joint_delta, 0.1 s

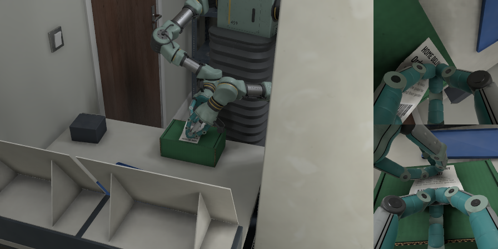R joints 73 9 -117 102 146 96 28, 574 57 127, 90 23 -38, 0 -85 -53, 0, tips 0 -7 147, 7 2 146, -6 5 147. L joints 51 20 -43 75 81 -84 -108, 654 79 113, 35 -47 -81, 93 31 22, 0, tips 0 7 146, 6 -4 147, -7 -4 147. Torso joints 488. Base. Camera 1821 866 1051, -70 -48 -54, -56 83 -1

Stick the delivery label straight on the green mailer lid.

R500500501499502498500500t500509495i489495494m512492492 L487493499485483523480501t500496499i496502498m504503498 B500500500
